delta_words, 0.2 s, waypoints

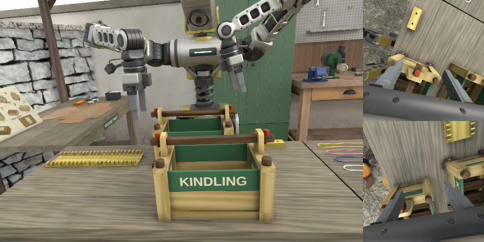R -141 177 698, 0 100 0, 10 0 100, 80. L 203 156 869, 23 97 -2, 8 -4 -100, 80. Base. Camera 433, -2 30 95, 100 7 0

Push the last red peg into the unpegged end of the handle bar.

R right 1 L right 3 up 3 tipnear 4 ccw 19 tipleft 2 B500500499
